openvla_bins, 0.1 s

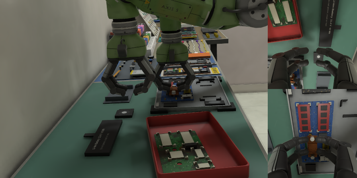R 121 3 1008, 9 94 34, 99 -4 -15, 15, tips 19 -16 131, 18 15 131, -18 18 131, -18 -18 131. L -8 12 822, 8 95 29, -99 4 14, 18, tips 18 17 131, 18 -17 130, -18 -17 130, -18 17 130. Base. Camera 324, -8 -95 -29

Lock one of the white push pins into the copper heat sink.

128 128 128 128 128 128 16 128 130 128 128 127 128 128 128 128 128 128 128 128 128 128 128 128 128 37 128 128 128 128 128 128 128 128 128 128 128 128 128 128 128
